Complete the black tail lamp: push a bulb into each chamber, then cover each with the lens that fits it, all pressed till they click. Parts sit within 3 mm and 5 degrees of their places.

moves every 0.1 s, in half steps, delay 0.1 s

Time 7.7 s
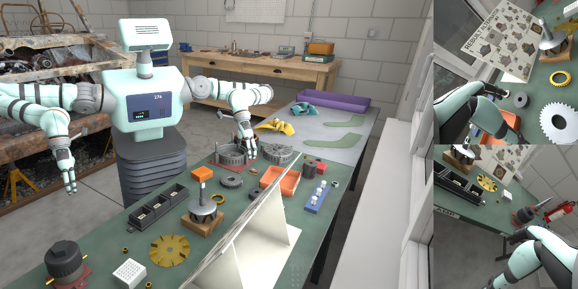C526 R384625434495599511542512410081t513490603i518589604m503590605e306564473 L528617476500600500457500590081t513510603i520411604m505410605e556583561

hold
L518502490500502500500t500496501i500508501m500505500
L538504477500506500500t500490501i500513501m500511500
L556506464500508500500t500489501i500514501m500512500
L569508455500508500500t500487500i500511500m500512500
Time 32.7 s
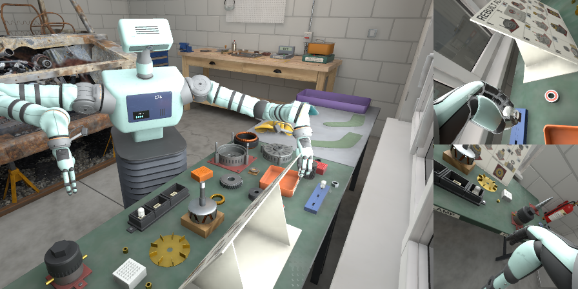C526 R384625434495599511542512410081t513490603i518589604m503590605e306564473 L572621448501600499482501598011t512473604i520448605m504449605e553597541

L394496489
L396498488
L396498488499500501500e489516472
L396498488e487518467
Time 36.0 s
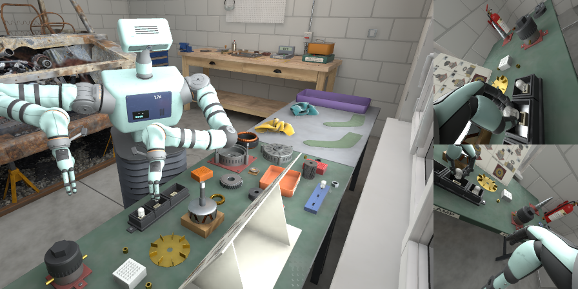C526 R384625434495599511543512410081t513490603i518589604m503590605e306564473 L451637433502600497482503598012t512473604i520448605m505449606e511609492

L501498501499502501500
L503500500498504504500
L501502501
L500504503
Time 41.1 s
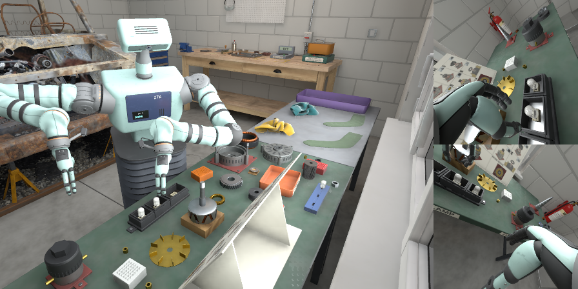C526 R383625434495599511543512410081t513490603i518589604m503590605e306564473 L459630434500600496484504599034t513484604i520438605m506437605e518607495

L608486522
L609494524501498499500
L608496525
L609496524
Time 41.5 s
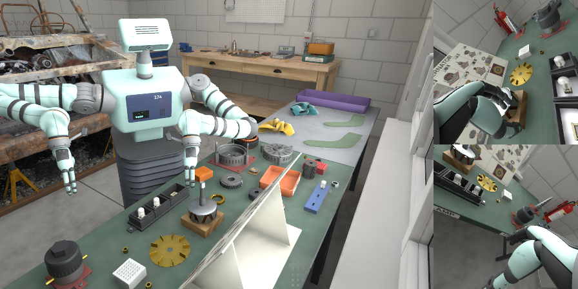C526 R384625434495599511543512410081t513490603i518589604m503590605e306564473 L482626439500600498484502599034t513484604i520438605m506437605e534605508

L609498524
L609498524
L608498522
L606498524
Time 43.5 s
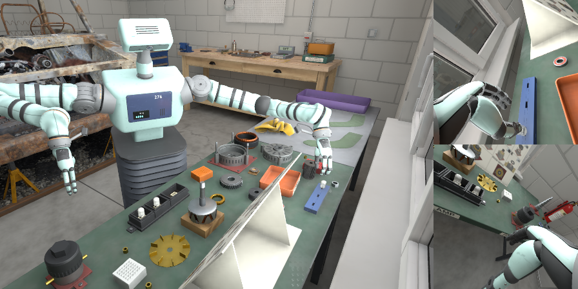C526 R384625434495599511542512410081t513490603i518589604m503590605e306564473 L599628463499600499483500598034t513484604i520438605m506437605e554593544

L511516504
hold
hold
hold
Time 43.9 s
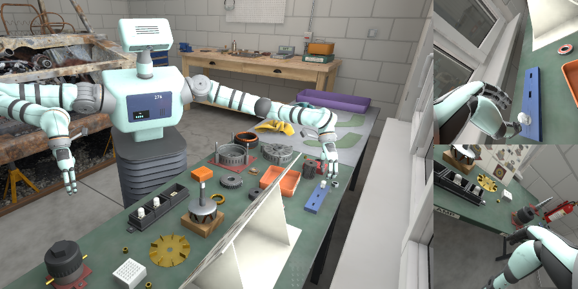C526 R384625434495599511542512410081t513490603i518589604m503590605e306564473 L604633464500600500483500598034t513484604i520438605m506437605e554594542

R499498501
hold
L496496501
L494496500
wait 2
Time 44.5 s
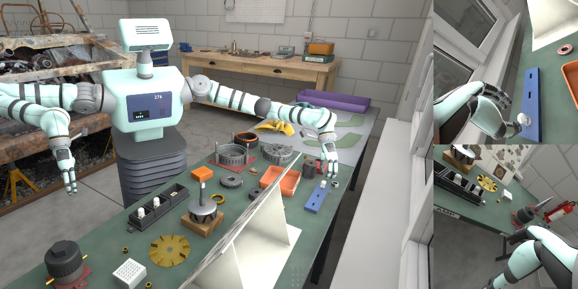C526 R384625434495599511542512410081t513490603i518589604m503590605e306564473 L603633464500600500482500598034t513484604i520438605m506437605e554594542

hold
L498512504500498500500t500498500m500501500
L498528504t501489498i499505499m500505498
L498536504t500497500i500502500m500503500
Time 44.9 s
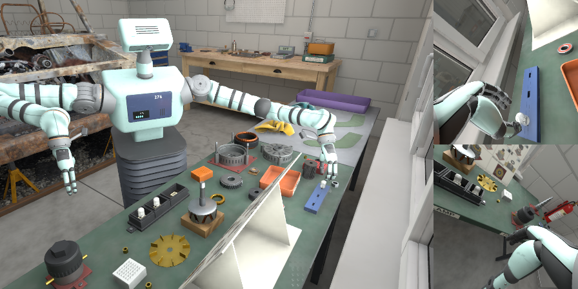C526 R384625434495599511542512410081t513490603i518589604m503590605e306564473 L603636464500600500482500598030t513481604i520438605m506438605e553596542

L497536503t500492499i499504500m500504499
L499528501t501482494i499509498m499509497
L499518501t500499500i500501500m500501500
L499508501t500507501m500498501
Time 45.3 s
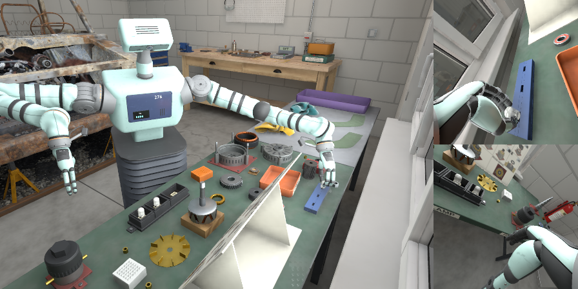C526 R384625434495599511542512410081t513490603i518589604m503590605e306564473 L603642464500600500482500598014t513471602i519445604m505444603e552599541

Lt499512503i501496501m500496502
Lt500508502
Lt500503500m500499500
hold
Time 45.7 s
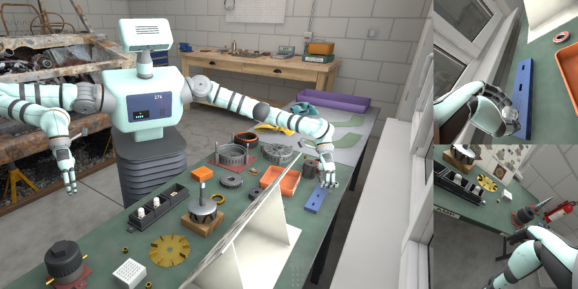C526 R384625434495599511542512410081t513490603i518589604m503590605e306564473 L603643464500600500482500598028t513482605i520441605m505440605e552599541

Lt500499500
L497496503503500500500
L500496500505500503500
L501494499505500506500
L499494499504500504500
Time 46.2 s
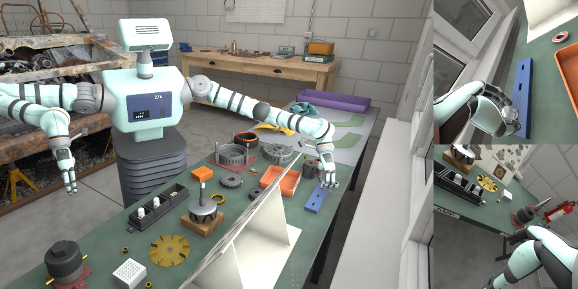C526 R384625435495599511542512410081t513490603i518589604m503590605e306564473 L603643464499600502482498598028t513481605i520441605m505441605e552599539

hold
L499496501
hold
hold
Lt500496500i500502500m500502500
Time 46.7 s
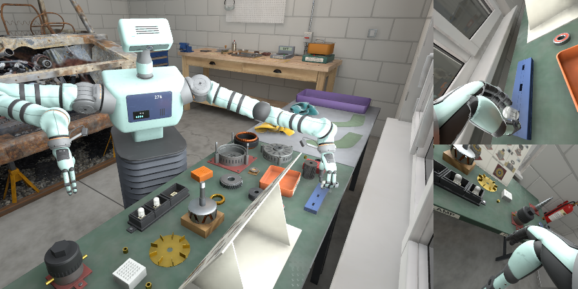C526 R384625434495599511542512410081t513490603i518589604m503590605e306564473 L604643464497600504482496598027t513481605i520441605m505441605e552597537

Lt500494500i500505500m500504500
Lm500504500
Lt500495500i500505500m500504500
Lt500495500i500505500m500504500
Lt500495500i500505500m500504500
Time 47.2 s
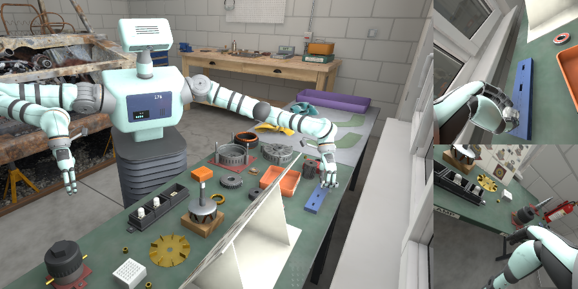C526 R384625434495599511542512410081t513490603i518589604m503590605e306564473 L604643463497600504482496598017t513475605i520446605m505445605e552597537

Lt500499499i500501500m500500501
Lt501490497i499504499m500503499
Lt502481493i498508497m500508496
Lt502475489i498511495m499511494
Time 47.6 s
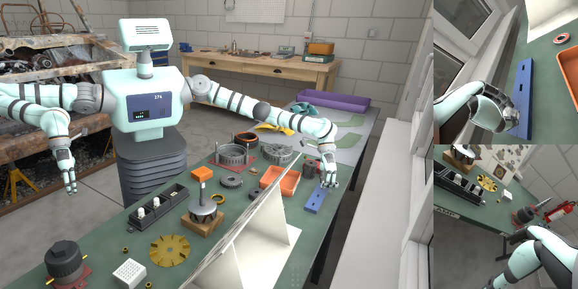C526 R384625434495599511542512410081t513490603i518589604m503590605e306564473 L604643463497600504482496598014t513474605i521448606m505446606e552597537

Lt502477490i498512495
Lt502477490m499511495
Li497512496
hold
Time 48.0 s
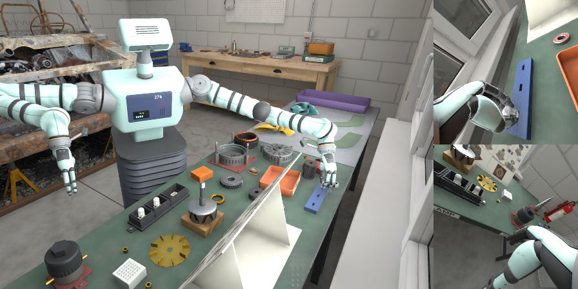C526 R384625434495599511542512410081t513490603i518589604m503590605e306564473 L604643464497600504482496598011t513471604i521448605m505447605e552598537

hold
L499472501
L496444501
L480422502
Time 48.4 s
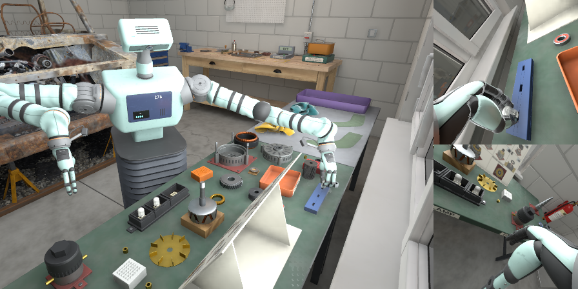C526 R384625434495599511542512410081t513490603i518589604m503590605e306564473 L604641463497600504482496598011t513471604i520448605m504447605e552597537

L462412499
L435426496
L410448494
L397468492499500501500
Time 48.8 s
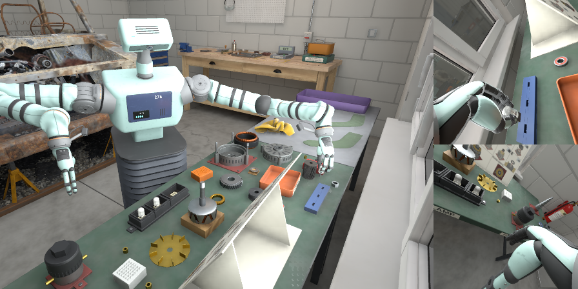C526 R384625435495599511542512410081t513490603i518589604m503590605e306564473 L596625463497600504482496598011t513471604i520448605m504447605e555592544

L391482492
L389492492499502501500
L390496490
L390498490500500500500
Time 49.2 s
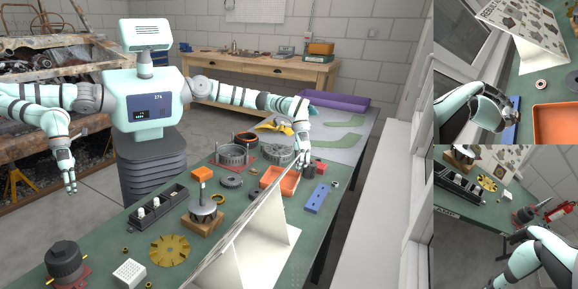C526 R384625434495599511542512410081t513490603i518589604m503590605e306564473 L573621461498600503482497598011t513471604i520448605m504447605e556590553

L390498490
L390498490499500501500e498512483
L390498490e496516474
L391498492e495514464
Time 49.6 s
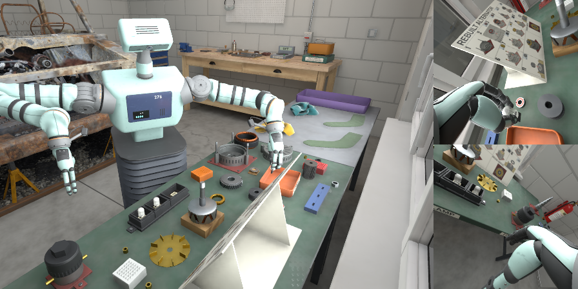C526 R384625434495599511542512410081t513490603i518589604m503590605e306564473 L549621458499600502481497598011t513471604i520448605m504447605e556590552

L390496490500502500500
L390498490t502478491i498513495
L391496492499500501500
L391496492499500501500
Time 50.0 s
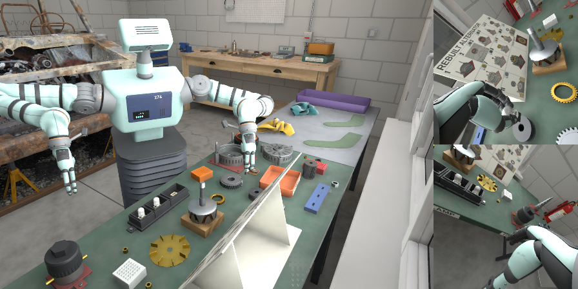C526 R384625434495599511542512410081t513490603i518589604m503590605e306564473 L525621456499600502482498598011t513471604i520448605m504447605e554592543

L393496490
L393498490500500500500
L391498492e460514415
L391498492e453512413
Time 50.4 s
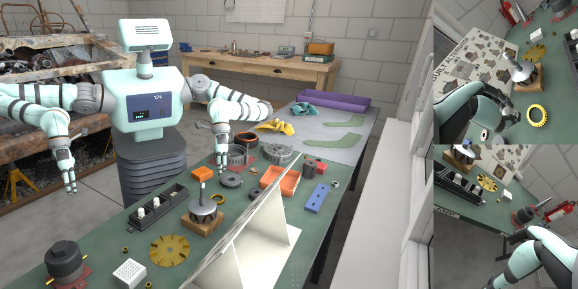C526 R384625434495599511542512410081t513490603i518589604m503590605e306564473 L498621453500600502481498598011t513471604i520448605m504447605e547595522

L394502492497500500500e449506415
L394512492e441510418
L398522494e434516428
L415538495
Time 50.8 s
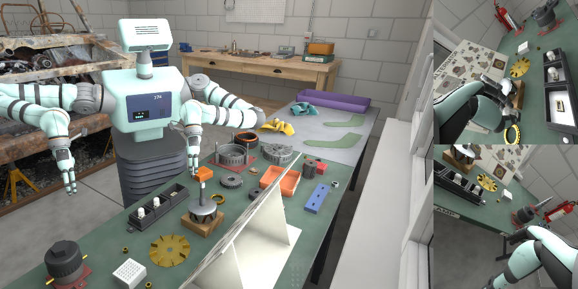C526 R384625434495599511542512410081t513490603i518589604m503590605e306564473 L478623451501600501481500598011t513471604i520448605m504447605e538596507

L435552496
L462552499
L486544502
L498524504
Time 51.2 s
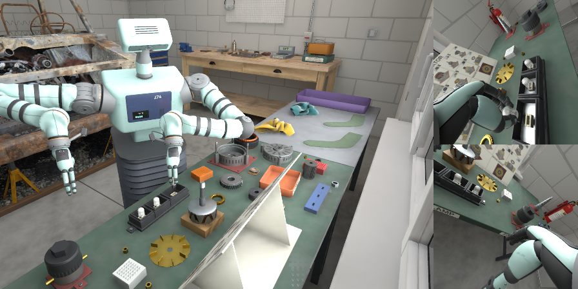C526 R384625434495599511543512410081t513490603i518589604m503590605e306564473 L462634450501600501481499598011t513471604i520448605m504447605e526604500

hold
hold
hold
hold
hold
